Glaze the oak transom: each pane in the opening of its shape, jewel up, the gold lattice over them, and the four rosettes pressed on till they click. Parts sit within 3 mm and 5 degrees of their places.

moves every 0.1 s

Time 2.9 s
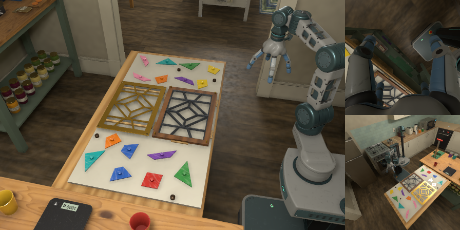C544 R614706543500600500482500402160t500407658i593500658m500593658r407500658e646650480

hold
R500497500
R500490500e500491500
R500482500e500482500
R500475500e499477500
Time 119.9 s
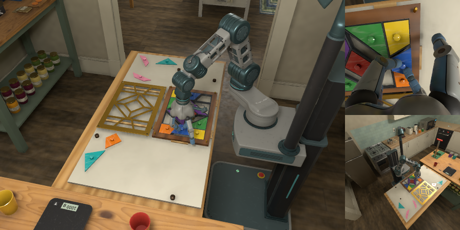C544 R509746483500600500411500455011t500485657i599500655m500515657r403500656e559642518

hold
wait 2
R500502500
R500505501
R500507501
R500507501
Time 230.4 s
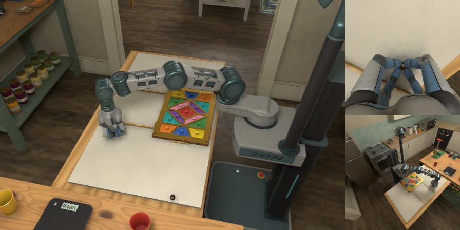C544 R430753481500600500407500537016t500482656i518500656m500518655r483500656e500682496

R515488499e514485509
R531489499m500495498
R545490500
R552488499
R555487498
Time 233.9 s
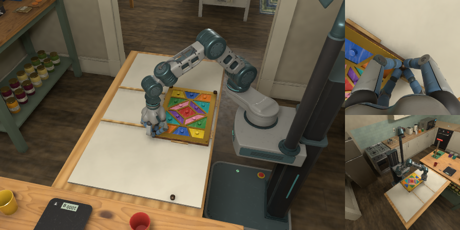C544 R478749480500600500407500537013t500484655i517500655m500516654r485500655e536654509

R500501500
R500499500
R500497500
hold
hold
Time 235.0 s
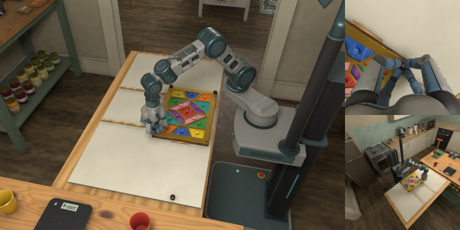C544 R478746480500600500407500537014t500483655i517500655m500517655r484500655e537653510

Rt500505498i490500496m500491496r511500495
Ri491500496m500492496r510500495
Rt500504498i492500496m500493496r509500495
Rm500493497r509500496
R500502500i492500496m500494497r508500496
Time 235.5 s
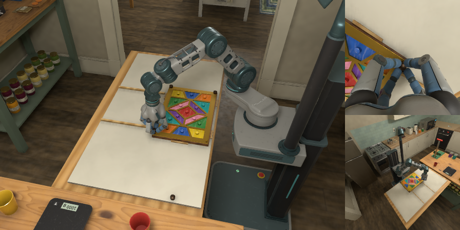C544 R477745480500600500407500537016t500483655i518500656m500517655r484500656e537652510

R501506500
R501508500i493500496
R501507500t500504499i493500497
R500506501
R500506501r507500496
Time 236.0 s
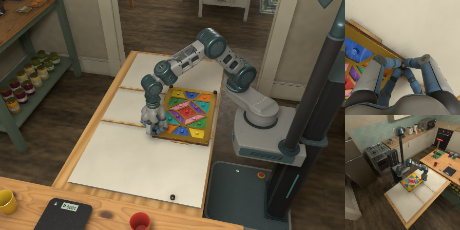C544 R478748480500600500407500537016t500483656i518500656m500517655r484500656e536653510

R500504500
R500502500
hold
hold
Rt500503499i495500498m500496499r506500498
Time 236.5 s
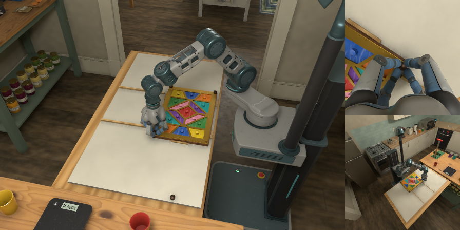C544 R478749480500600500407500537016t500483656i518500656m500517655r483500655e536654510

Rt500501499i498500499m500499499r502500499
Rt500499500i501500500m500501500r499500500
Rt500497500i503500500m500503500r497500500
Rt500495500i505500500m500505500r495500500
Rt500488501i511500501m500512501r488500501
Rt500486501i509500501m500509501r486500501
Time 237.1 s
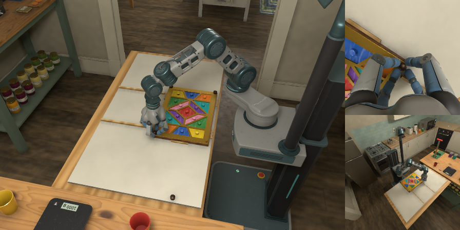C544 R478749480500600500407500537026t500478656i523500656m500523656r479500655e536654510

Rt500486502m500507502r486500502
R500500500t500489502i503500501r489500502
R500497499t500494501i500500501r494500501
R500494499t500503499i495500498m500495498r505500499
R500494499t500510497i490500496m500490496r513500496
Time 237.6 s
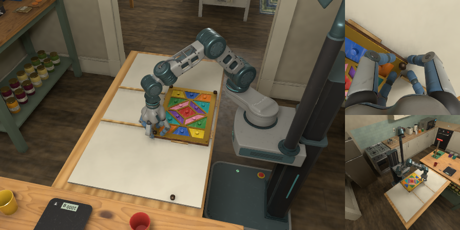C544 R478748480500600500407500537046t500465657i529500657m500529657r466500657e536653510

Rt500510498i490500496r514500496
Rt500497501i503500501m500503501r498500501
Rt500498501i502500501m500502501r499500501
Rt500497502i509500503m500508503r493500503
Rt500502501i500500502m500499502r501500502
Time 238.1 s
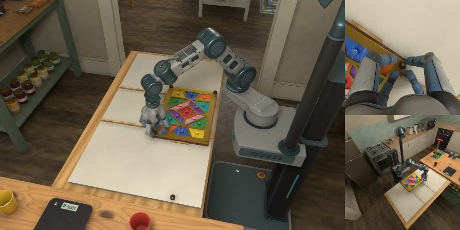C544 R478747480500600500407500537037t500469657i525500656m500526656r473500656e536653510

R500501501t500503501
Rt500504501i497500501r503500501
Rt500505500i495500500m500495500r505500500
Rt500505500i495500500m500495500r505500500
Rt500506500i495500500m500495500r505500500
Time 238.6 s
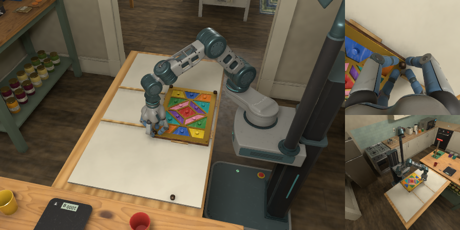C544 R478747480500600500407500537028t500475658i522500657m500522657r477500658e536653510

Rt500505500i495500500m500495500r505500500
Rt500505500i495500500m500495500r505500500
Rt500506500i495500500m500495500r505500500
Rt500506500i495500500m500495500r505500500
Rt500501500i499500500m500499500r501500500
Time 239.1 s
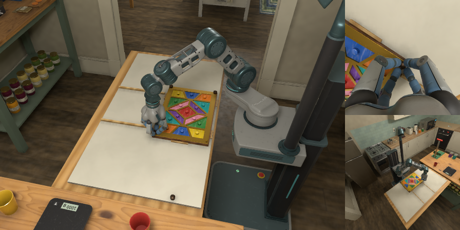C544 R478747480500600500407500537016t500482658i517500658m500517658r482500658e536653510

Rt500508495i486500493m500486493r514500493
Rt500517489i474500483m500473483r526500483
Rt500520488i470500480m500470480r530500480
R501503500t500511494i481500488m500481488r519500488
R500507500t500508496i485500491m500485491r515500491
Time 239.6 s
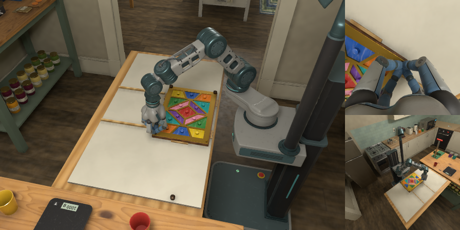C544 R478747480500600500407500537002t500489654i510500655m500510655r489500654e537653510

R500509500t500509495i484500490m500484490r516500490
R500511500t500507497i486500492m500486492r513500492
R501511500t500503499i492500496m500492496r508500496
R501511500t500499501i498500499m500498499r502500499
R501509500
R501505500
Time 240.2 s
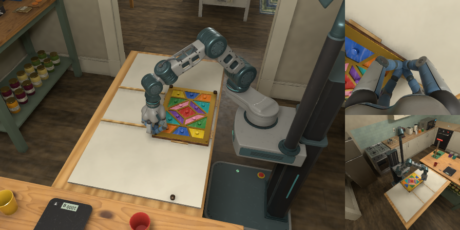C544 R477747480499600500407500537004t500488655i511500655m500511655r489500655e536653510

R501503500i499500499m500499499r501500499
R501502500t500501500i499500500m500499500r501500500
R501501500t500498500i502500500m500502500r498500500
Rt500496500i504500500m500504500r496500500
R500503500t500491501i510500501m500512501r491500501
R500505500t500490502i512500502m500515502r489500502
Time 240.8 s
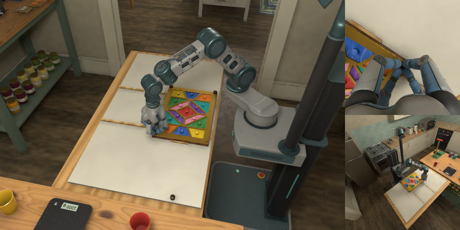C544 R478748480500600500407500537017t500482656i517500656m500518655r482500655e536653510

R500505500t500491502i511500502m500516502r490500502
Rm500507501
Rt500497501m500501501
Rr498500501
Rt500499500
Rt500505500i496500500m500495500r504500500
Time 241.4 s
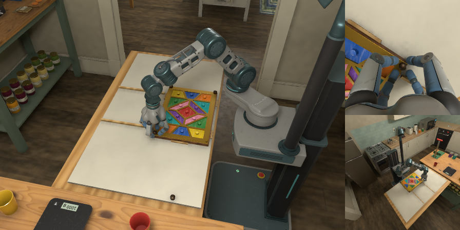C544 R478749480500600500407500537033t500474657i526500657m500527658r474500658e536653509

Rm500495500r505500500
Ri496500500m500495500r505500500
Rt500505500i496500500m500495500r505500500
Rt500505500i496500500m500495500r505500500
Rt500505500i496500500m500495500r505500500
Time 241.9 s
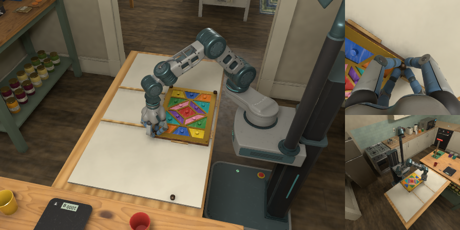C544 R478748480500600500407500537018t500482658i520500657m500519658r481500658e536653509

Rt500501500i496500500m500495500r505500500
Ri496500501m500500499r500500499
Ri498500500m500500499r499500499
R500501500t500509496i491500495m500489494r511500494
Rt500514493i482500489m500479489r521500489
Rt500514493m500479490r521500490
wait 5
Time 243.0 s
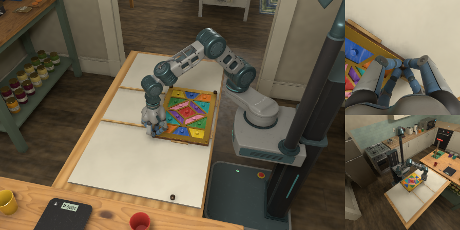C544 R478749480500600500407500537014t500484657i517500657m500517657r483500657e536653509

R500499500
R500498500
hold
Rt500514493i480500489m500478488r522500488
Rt500516492i478500487m500475486r524500486
Rt500518490i475500484m500473483r527500484
hold
Rt500509495i487500493m500486493r514500493
Rt500499500i501500500m500501500r499500500
Rt500498500i502500500m500502500r498500500
Rt500496500i504500500m500504500r496500500
Rt500490500i510500500m500509500r491500500
Rt500490500m500509499r491500499
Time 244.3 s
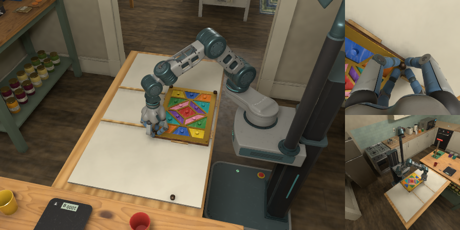C544 R478748480500600500407500537028t500476657i523500657m500523658r477500658e536653510

Rt500493500i506500500m500506500r493500500
Rt500498500r497500500
R500497500
R500492500
R500488499500497500500t500496500i505500500m500504500r496500500
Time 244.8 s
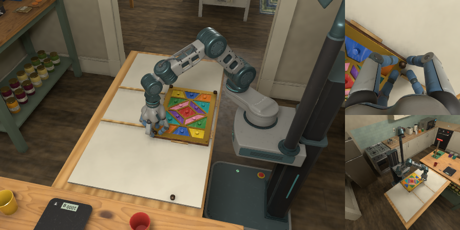C544 R478746480500600500407500537036t500472657i527500657m500528658r472500657e537653510

R501487497500493500500
R504490486500486500500
R508495470500477500500
R511498456500470500500
R513500449500466500500e497506474
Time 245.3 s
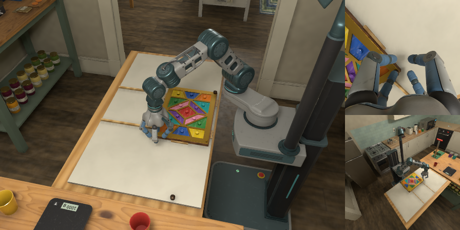C544 R481742466500600500400500500044t500468657i532500657m500531658r469500658e538652505

R514500446500464500500e498507472
R514500446500463500500e497509471
R514500446500463500500e497508470
R514500447500463500500
R514501446500463500500
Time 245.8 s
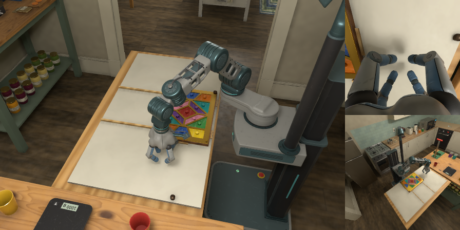C544 R488742438500600500422500437044t500468657i532500657m500531658r469500658e536655489

R513500446499464500500
R514500446499464500500
R514500447500464500500
R514501448500465500500
R512502452500467500500
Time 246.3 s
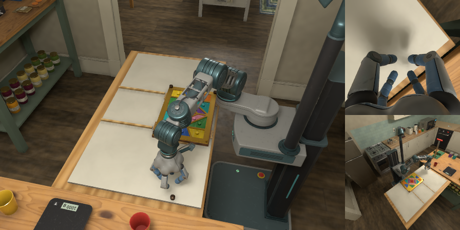C544 R495743412501600501471501404044t500468657i532500657m500531658r469500658e534661470

R510504461499474500500
R507506473499484501500
R504506485499492501500
hold
hold
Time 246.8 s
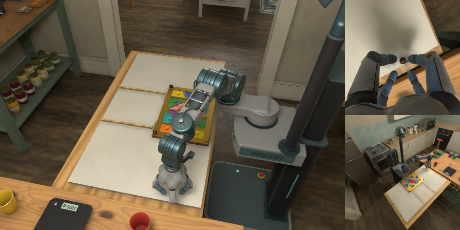C544 R498745399500600500499500400044t500468657i532500657m500531658r469500658e534665460

hold
hold
R500506500t500505500i495500500m500494500r505500500
R500512500i490500500
R501514500t500505500r505500500
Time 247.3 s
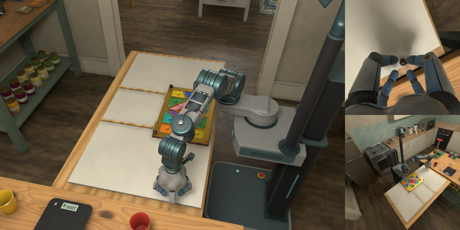C544 R498748399500600500498500400035t500472657i526500657m500527658r472500658e534665460

R501511500t500505500i496500500m500494500r505500500
R500510500t500503500m500498500r503500500e499508499
R500509500t500503499i496500498m500494498r506500498
R500508500t500502500i498500500m500498500r503500500
R500506500t500503499i496500499m500495498r504500498
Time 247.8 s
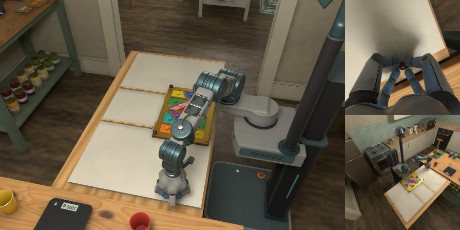C544 R498753399500600500498500400025t500477657i521500656m500521657r478500657e533668460

Rt500503501i498500501m500497501r503500501
R500502500t500504501i497500501m500496501r503500501
Ri497500501m500497501
Rt500505500i496500500m500495500r504500500
Rt500506500i495500500m500494500r505500500
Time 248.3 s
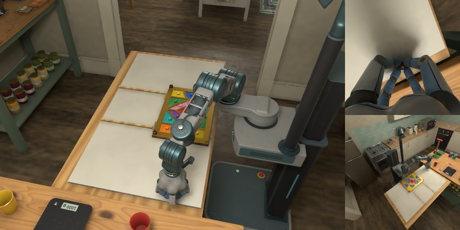C544 R498753400500600500498500400017t500481658i518500658m500518658r481500658e533668460

Rt500502499i499500499m500498499r501500499
Rt500504497i494500497m500494496r505500497
Rt500507496i490500495m500489494r510500495
Rt500508496i489500494m500488494r512500494
Rr511500495
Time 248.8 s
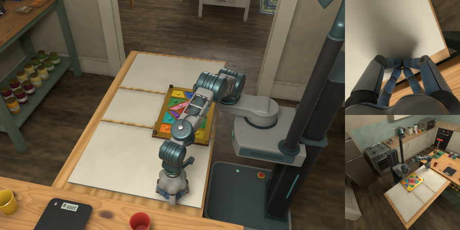C544 R498753399500600500498500400015t500482657i517500657m500516657r483500657e533668460

Ri490500495m500489495
R500501501
R502496504
R506491510
R513490524
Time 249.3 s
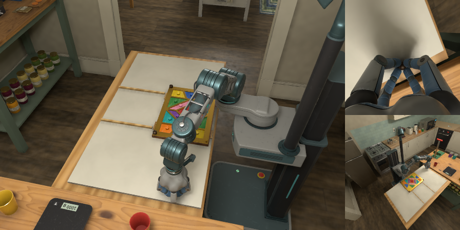C544 R500751402500600500499500400015t500482657i517500657m500516657r483500657e534667462

R521493537
R526496547
R528498550
R529499551501500499500
R529497552
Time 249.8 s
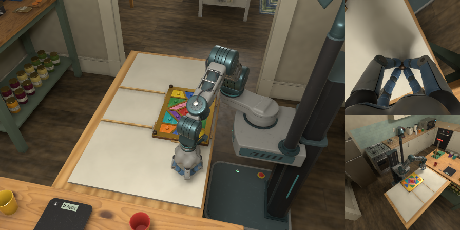C544 R514750427499600500498500400015t500482657i517500657m500516657r483500657e545655482

R529492552
R529488552
R529487551e532482544
R528488551
R527492549
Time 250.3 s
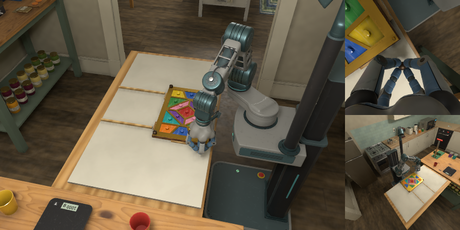C544 R529744454499600499498499400015t500482657i517500657m500516657r483500657e562644505

R524497544
R519502533
R513504523
R506503512
hold
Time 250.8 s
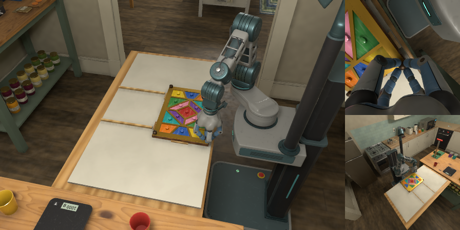C544 R536745467500600500498500400015t500482657i517500657m500516657r483500657e571639516

hold
hold
hold
R500503499
R500506499
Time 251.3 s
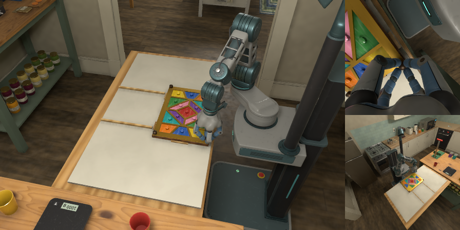C544 R536746467500600500498500400015t500482657i517500657m500516657r483500657e570640516

R500508500
R499507500
R499505500
R500504500
hold
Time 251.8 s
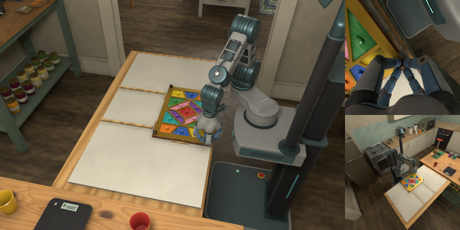C544 R536748467500600500498500400015t500482657i517500657m500516657r483500657e569640514

R500502500
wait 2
R500503500t500509496i487500494m500486493r514500493
R500504500t500516491i477500486m500476485r524500485
R500507500t500523487i468500479m500467477r533500478
R500509500i468500478m500467477r533500478
Rt500523487i468500478
R500509500
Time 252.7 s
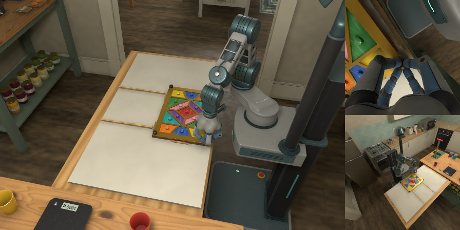C544 R536749467500600500498500400013t500483657i516500656m500515657r484500656e569640514

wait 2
R500510500
hold
R500506501
R500502501
R500499501
R501498500
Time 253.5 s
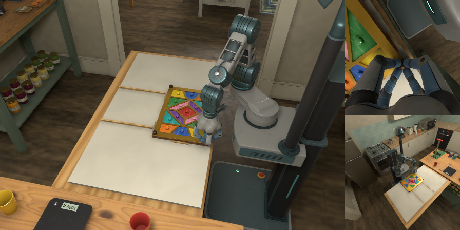C544 R536749467500600500498500400013t500483657i516500656m500515657r484500656e569640514

R501498500
hold
hold
hold
R500498500t500518490i474500484m500473483r527500484
R500495500t500515492i478500487m500478487r522500487
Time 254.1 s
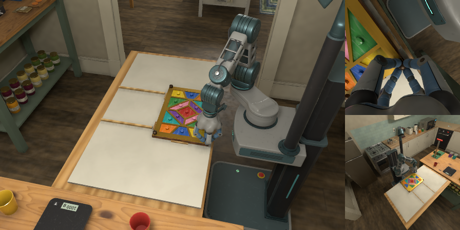C544 R536748467500600500498500400013t500483657i516500656m500515657r484500657e569640515

R500492500t500513494i481500490m500481490r519500490
R500492500t500511495i484500492m500483491r517500491
R499495500t500510495i485500493m500485492r515500492
R499498500t500510495i486500493m500486493r514500493
Rt500509496i487500494m500487494r513500494
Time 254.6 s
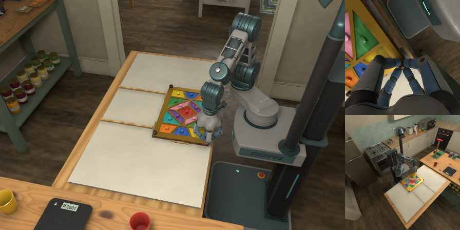C544 R536745467500600500498500400014t500482657i517500657m500516657r483500657e570639516

Ri488500494m500488494r512500494
Rt500508496
R500502500i489500494m500488494r511500494
R500505500m500489494
R501507501t500508497i489500495r511500495
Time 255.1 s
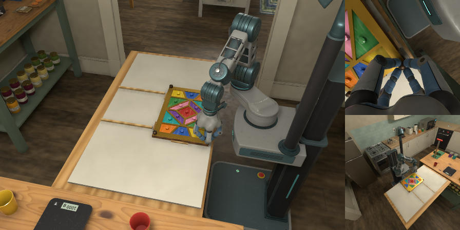C544 R536746467500600500498500400015t500482657i517500657m500516657r483500657e570640516

R500507501
R500506500
R500505500m500489495
R500504500
hold
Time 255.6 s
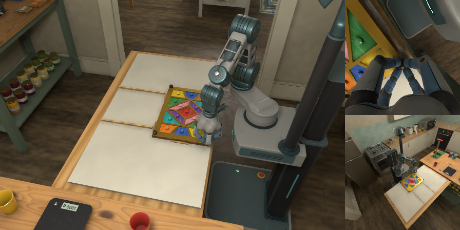C544 R536749467500600500498500400015t500482658i517500657m500516657r483500657e569640514

hold
Rt500504498i495500497m500495497r505500497
Rt500500499i499500500m500500499r499500500
Rt500498500i502500500m500502500r498500500
Rt500496500i504500500m500504500r496500500
Rt500490500i511500500m500511500r490500500
Rt500486500i513500500m500513500r486500500
Rt500486500i509500500m500510500r485500500
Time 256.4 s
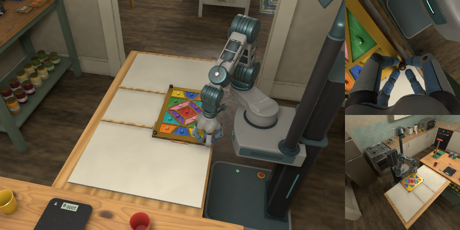C544 R536749467500600500498500400033t500473657i526500657m500525657r475500657e569640514

Rt500490500r488500500
Rr492500500
Rt500499500i498500499m500498499r499500500
Rt500505499i493500498m500493498r508500499
Rt500509498i489500496m500489496r514500497
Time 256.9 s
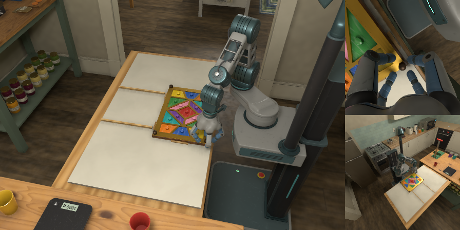C544 R536749467500600500498500400044t500465657i528500657m500528656r466500656e569640514

R500498500
R500494500m500494498
R500493501t500503500r504500499
Rt500497503i510500504m500510504r492500504
R500499500i511500504m500511504
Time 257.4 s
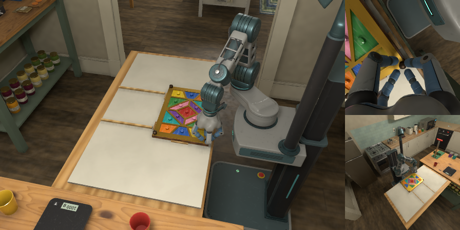C544 R536747467500600500498500400029t500473656i521500654m500521654r477500654e570640515

Rr492500503
Rt500499500
Rt500505500i496500501m500496501r505500500
R500501500t500506500m500496500r505500500
Ri495500500m500495500r505500500
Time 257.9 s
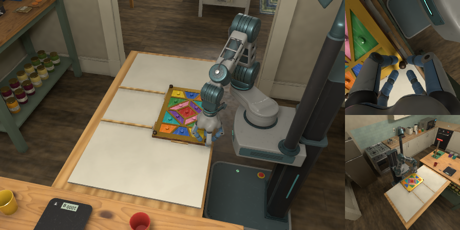C544 R536747467500600500498500400034t500474658i527500658m500527658r473500658e569640515

Rt500506500i494500500m500494500r505500500
Rt500506500i494500500r505500500
Rt500506500i494500500m500495500r505500500
Rt500506500i494500500m500495500r505500500
Rt500506500i494500500m500495500r505500500
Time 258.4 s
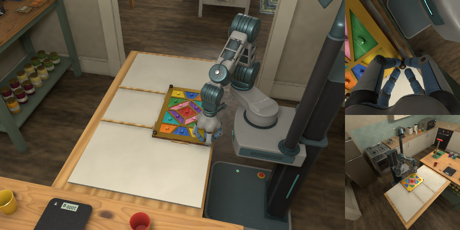C544 R536747467500600500498500400019t500482658i519500658m500520658r480500658e569640515

Rt500506500i494500500m500495500r505500500
Rt500500499i496500500m500494500r505500500
Rt500503498i497500498m500497499r502500499
Rt500508496i490500495m500491495r508500496
R500502500
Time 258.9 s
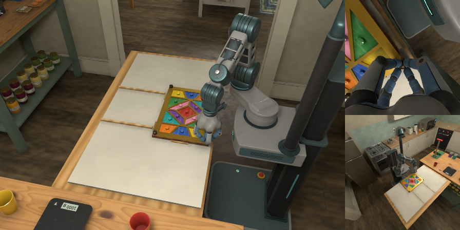C544 R536747467500600500498500400013t500485658i516500658m500517658r483500658e570640515

R500504500
R500507500
R500509500m500494497
R500510500m500493497
R500510499
R500509499
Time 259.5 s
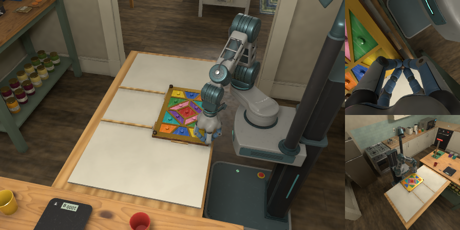C544 R536748467500600500498500400011t500485658i515500658m500516657r484500657e569640515

R500506499
R500502499t500505498i494500497m500495498r505500498
R500501499t500501499i498500499m500498499r502500499
R500500499t500499500i501500500m500501500r499500500
Rt500497500i503500500m500503500r497500500
Rt500495500i505500500m500505500r495500500
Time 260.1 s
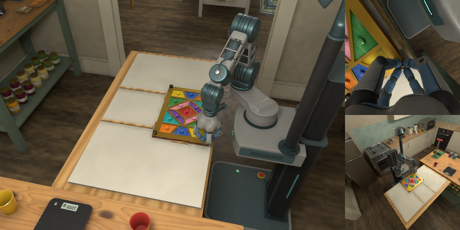C544 R536747467500600500498500400014t500484658i517500658m500517657r483500657e569640515

R500503500t500488499i512500499m500512500r488500500
R500505500t500487499i510500499m500508500r491500500
Rt500493500i506500500r495500501
R500501500t500499500r499500500
hold
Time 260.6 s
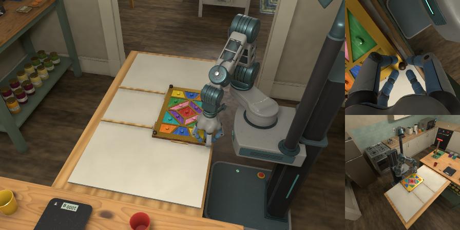C544 R536749467500600500498500400034t500473657i527500658m500526657r474500657e569640514

Rm500500501
hold
Rt500504501i494500500m500496501r504500501
Rm500495500
Rt500504500i494500500m500494500r505500500
Rt500506500i494500500m500494500r506500500
R500501500t500506500i494500500m500494500r506500500
